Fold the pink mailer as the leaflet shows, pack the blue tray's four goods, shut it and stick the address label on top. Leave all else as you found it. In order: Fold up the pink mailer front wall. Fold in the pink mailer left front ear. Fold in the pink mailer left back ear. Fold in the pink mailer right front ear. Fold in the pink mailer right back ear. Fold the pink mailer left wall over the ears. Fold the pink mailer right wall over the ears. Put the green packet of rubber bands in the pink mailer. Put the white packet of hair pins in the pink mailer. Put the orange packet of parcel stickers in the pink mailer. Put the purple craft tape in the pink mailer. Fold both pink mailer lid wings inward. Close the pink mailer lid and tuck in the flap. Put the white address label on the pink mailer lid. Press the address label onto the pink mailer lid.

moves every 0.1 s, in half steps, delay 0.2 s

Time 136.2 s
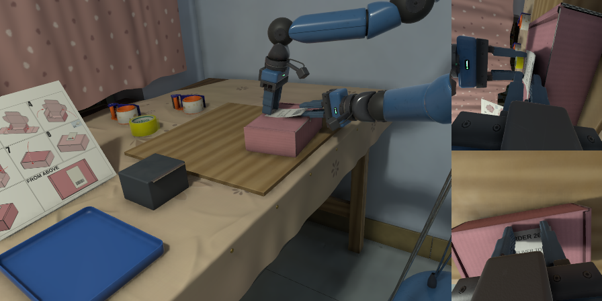C524 R520587509483598511551500586040e607519483 L543584494429518569513598488014e591539382

L531474444
R500502500 L515464435500500500500
R500490500 L500456431
R503480498 L489456437
R524484485 L491472460
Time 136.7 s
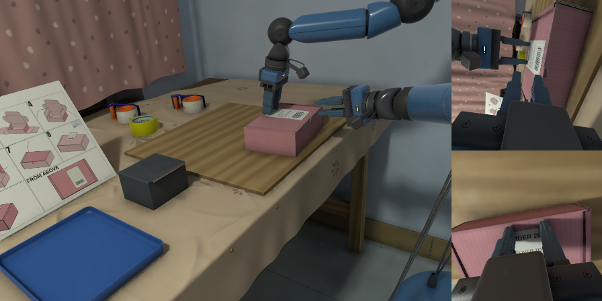C524 R520587509483598511551500586040e607519483 L552578480429518569513598488027e589537367

R546498475
R536516482
R513522494
R500504500
R500482497
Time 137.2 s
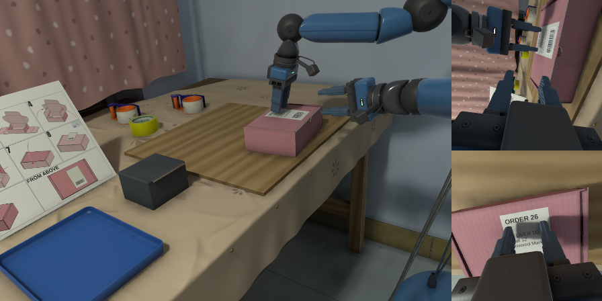C524 R527586505482598511551500586041e615524480 L551572471429517569513598488040e589533356

R521484485
R543498474
R535514480
R513522494
R501504502
